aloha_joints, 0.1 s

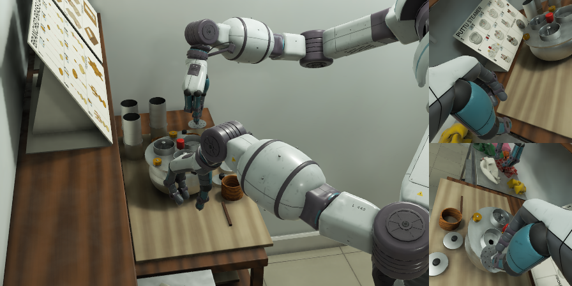R joints 61 36 -40 92 81 -82 -42, 706 -134 207, 0 0 -100, 18 98 0, 0, tips 21 43 153, 24 70 156, 9 55 81. L joints 54 63 -44 111 64 -61 11, 660 304 205, 0 0 -100, -87 49 0, 33, tips 22 -31 153, 34 -84 155, 9 -84 154. Torso joints 539. Base. Camera 452 1608 1174, 10 -85 -52, -99 -12 1
[0.941, 1.095, -0.767, 1.939, 1.125, -1.060, 0.185, 0.27, 0.022, -0.031, 0.153, 0.034, -0.084, 0.155, 0.009, -0.084, 0.154, 1.068, 0.625, -0.704, 1.608, 1.410, -1.425, -0.726, 0.00, 0.021, 0.043, 0.153, 0.024, 0.070, 0.156, 0.009, 0.055, 0.081, 0.539, 0.000, 0.000, 0.000]

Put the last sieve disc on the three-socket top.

[0.941, 1.095, -0.767, 1.940, 1.126, -1.059, 0.185, 0.27, 0.022, -0.031, 0.153, 0.034, -0.085, 0.155, 0.009, -0.084, 0.155, 1.110, 0.559, -0.733, 1.582, 1.405, -1.451, -0.735, 0.00, 0.022, 0.051, 0.151, 0.025, 0.062, 0.153, 0.009, 0.055, 0.081, 0.539, 0.000, 0.000, 0.000]
